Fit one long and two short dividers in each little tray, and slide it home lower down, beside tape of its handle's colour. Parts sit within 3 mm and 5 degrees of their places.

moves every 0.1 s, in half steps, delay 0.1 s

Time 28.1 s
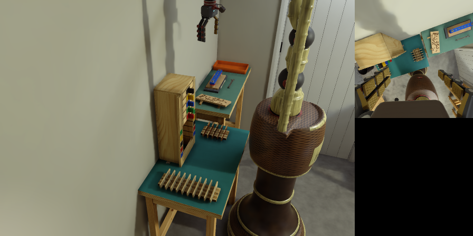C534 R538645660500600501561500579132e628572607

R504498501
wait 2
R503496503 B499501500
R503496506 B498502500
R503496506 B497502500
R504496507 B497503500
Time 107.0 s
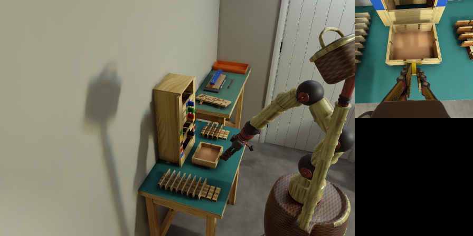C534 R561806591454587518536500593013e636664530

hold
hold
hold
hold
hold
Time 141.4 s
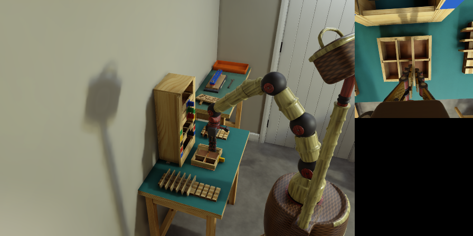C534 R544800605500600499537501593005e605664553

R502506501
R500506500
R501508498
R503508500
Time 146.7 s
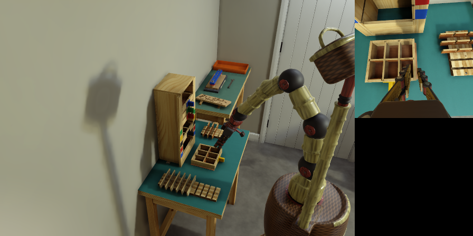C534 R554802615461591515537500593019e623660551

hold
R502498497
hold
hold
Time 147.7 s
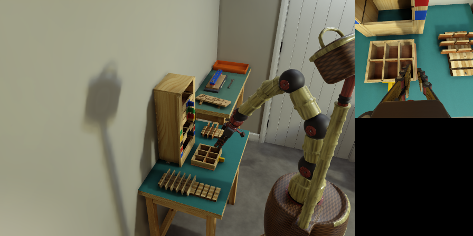C534 R554801615461591516537500593019e623660550

R496508502
R492518504
R489528504
R488530506500500500481
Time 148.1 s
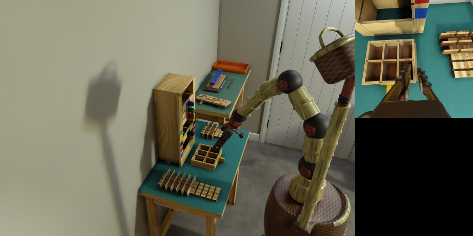C534 R552805616461591515537500593019e621661552

R489524504
R493516502
hold
R501500498
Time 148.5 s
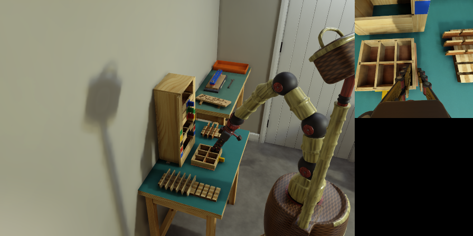C534 R550810617461591515537500593017e618665555

hold
hold
hold
hold
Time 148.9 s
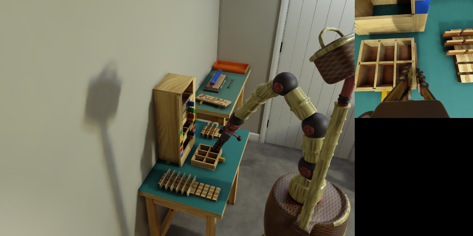C534 R550810617461591515537500593008e618666555

R501486498499498502500
R501472498
R503446500498498503500
R504424498
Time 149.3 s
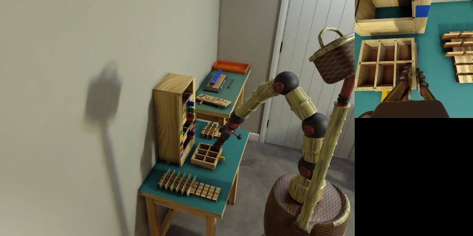C534 R550806617460591515536500593008e619664554

R502404497
R501396496
R502394497
R502396497
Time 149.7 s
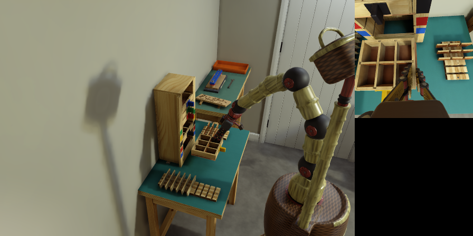C534 R550786616460590514535501594008e626656546

R501398498
R498402499
R494418501
R485440504
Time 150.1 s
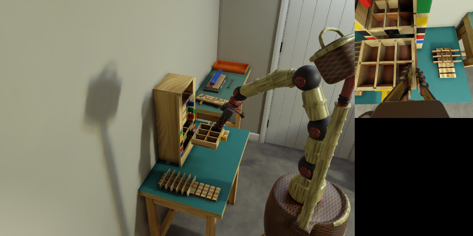C534 R551766616460590514535501594008e633649537

R466468512
R454486518
R459496515
R473496510
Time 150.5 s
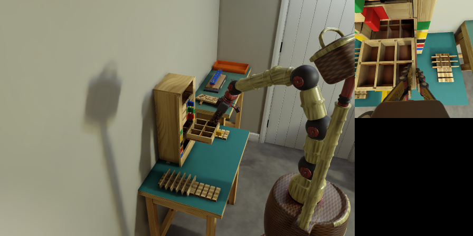C534 R543761619460591514535501594008e631649538

R490494503
R500492500
hold
hold
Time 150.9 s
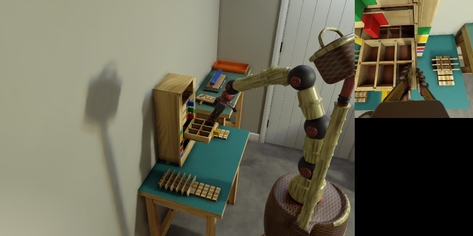C534 R540760619460590514535501594008e629650539

R500498500
R499498502
R496498502
hold
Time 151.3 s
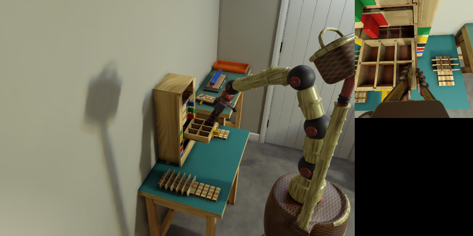C534 R540761620460590514535501594008e628650540

R498496499
R500496500
R500498500
hold
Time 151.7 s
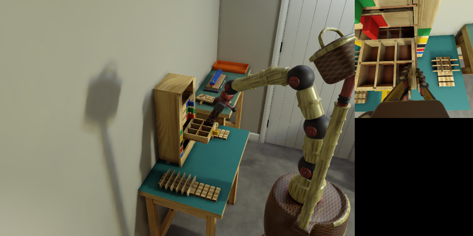C534 R539761620460590514535501594008e628651540

R501498498
R501498498
R500498500
R499498502
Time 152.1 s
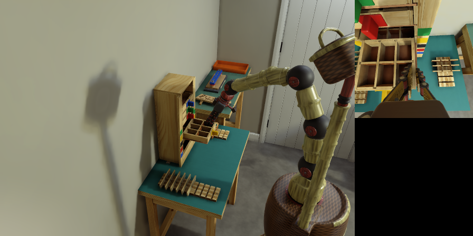C534 R539761620460590514535501594008e628651540

R496496502
R493496502
R493494502
R497494500
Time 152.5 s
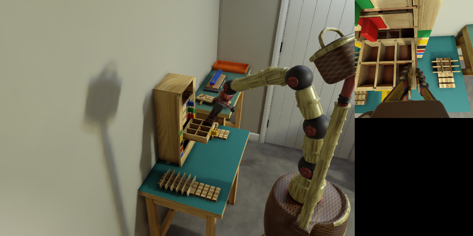C534 R537761621459590514535501594008e627651541

hold
hold
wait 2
R492496504
R480496507
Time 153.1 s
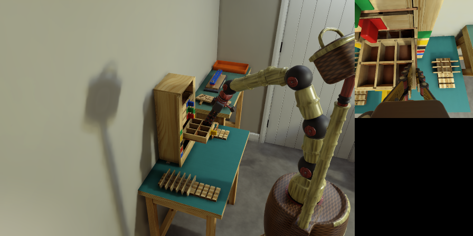C534 R537761621460590514535501594008e626651541

R466496512
R458496516
R455496517
R457496515
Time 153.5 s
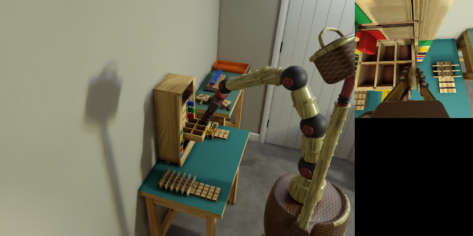C534 R530761624460591514535501594008e622653545

R465498514
R477498511500500500510
R490498503
hold
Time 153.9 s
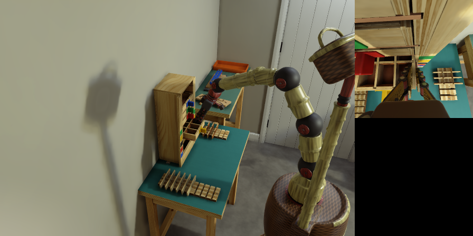C534 R522761627460591514535501594008e616656549

hold
R503496500
hold
R503494500
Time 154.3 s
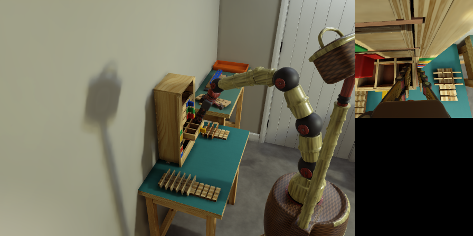C534 R521761627460591514535501594018e616657549

R507486498502502501500
R514472495503502500500
R522456491
R527450487
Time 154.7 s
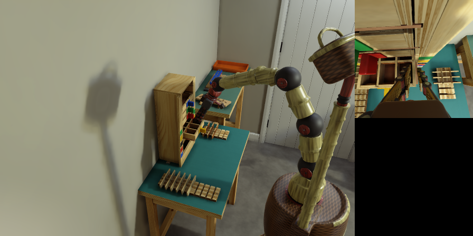C534 R523757626460591515536500593018e618655547

R532466474
R540486455
R553496435
R560496422
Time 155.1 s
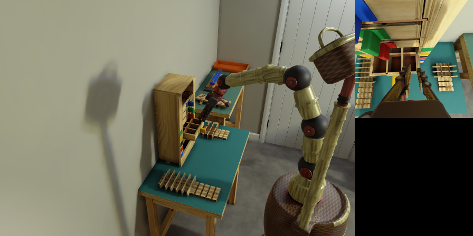C534 R531752619460590515536500593018e625651540

R557498426
R547506440
R527524460
R509540477
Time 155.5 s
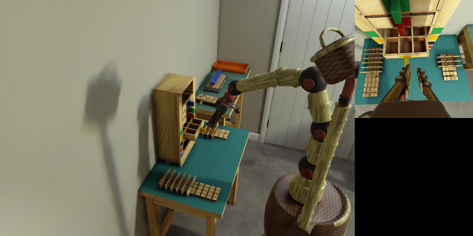C534 R542753604460590516536500593018e636646528

R497542490
R490532497
R480516503
R470502510
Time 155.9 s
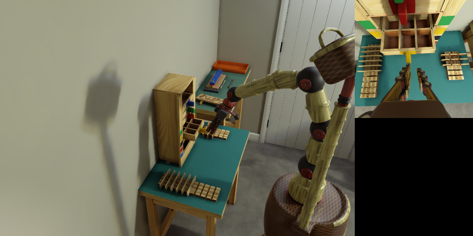C534 R540762602461591515536500593018e634647529

R461496516
R456498520
R453498520
R455496517
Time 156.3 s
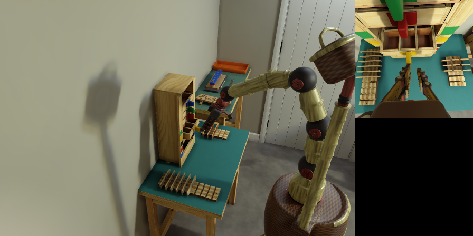C534 R531762606461591515536500593018e627650534

R466494512
R478496509
R487496508
R492496504
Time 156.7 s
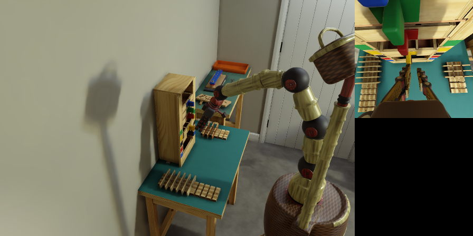C534 R523762609461591515536500593018e622652538

R496496502
hold
hold
hold
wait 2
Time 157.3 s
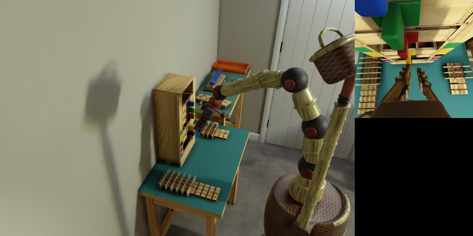C534 R522762609460591515536500593018e621652538

hold
R503496502
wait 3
R511488496500500500515
R518476493
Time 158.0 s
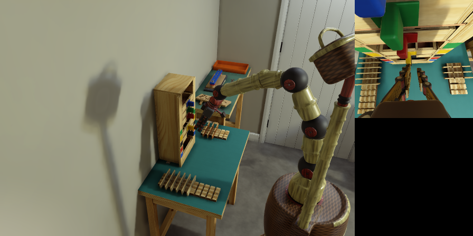C534 R522762609460591515536500593018e621652538

R519450491500500503500
R514428491502500504500
R509410492502500504500
R500400493500500503500
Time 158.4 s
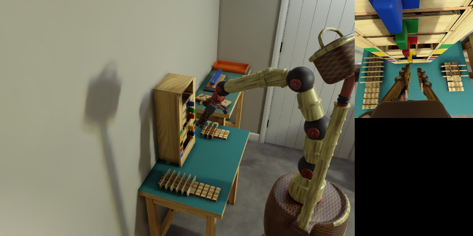C534 R525752607459590516536500593023e627649534

R496396495500500503500
R498398496502500504500
R499398494502500507500
R498396493501500508500
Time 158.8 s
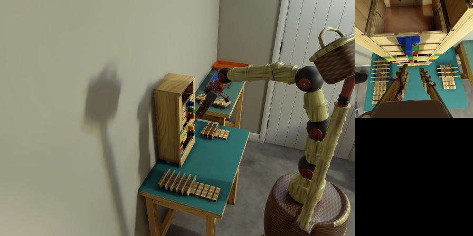C534 R525731606457588517536500593033e633646528

R488410499
R478430506
R474458508500500500500
R478478509
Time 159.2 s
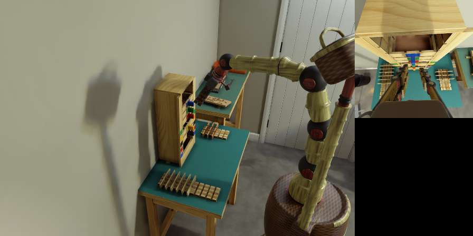C534 R522711606454587518536500593033e634645527

R490490503
hold
hold
hold
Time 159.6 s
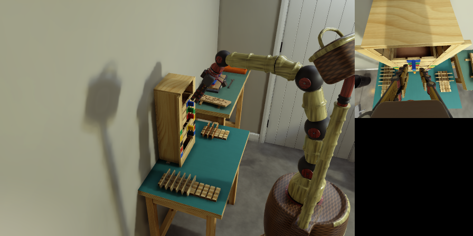C534 R519709606454587518536500593033e632645528

R503498502
hold
R503498502
R503498502
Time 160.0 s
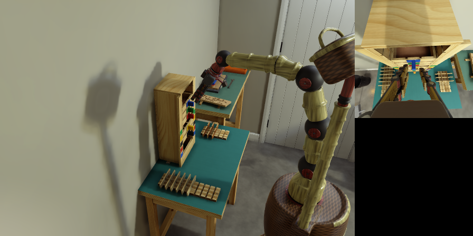C534 R519709607454587518536500593033e632645528

hold
hold
R499506502
R493516502
